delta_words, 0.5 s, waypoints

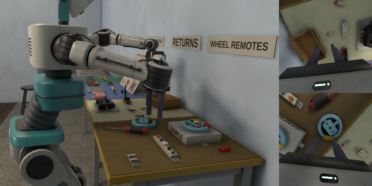R 80 336 1078, -1 100 -1, -70 0 71, 57. L 67 284 1356, 0 100 0, -98 0 -20, 48. Base. Camera 379, 1 22 98, 100 -4 0

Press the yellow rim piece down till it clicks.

R right 8 down 24 near 21 tipaway 0 L right 0 B500500500
